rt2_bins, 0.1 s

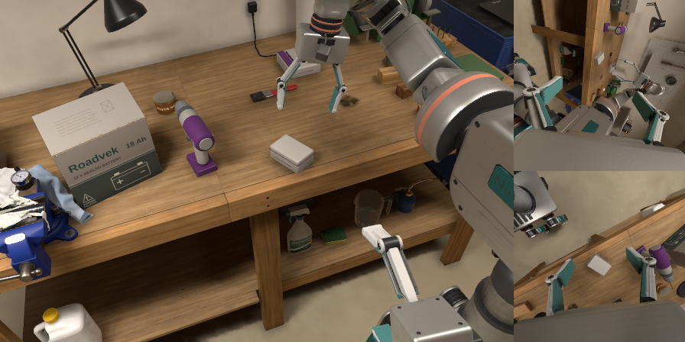R 337 -450 297, 21 2 -98, 95 -25 20, 112. L 448 34 358, -14 -87 -47, -5 -47 88, 144. Camera 667 284 886, -18 -69 -70, -94 32 -7

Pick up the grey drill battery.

0 127 118 114 123 134 142 57 130 125 127 130 151 140 0
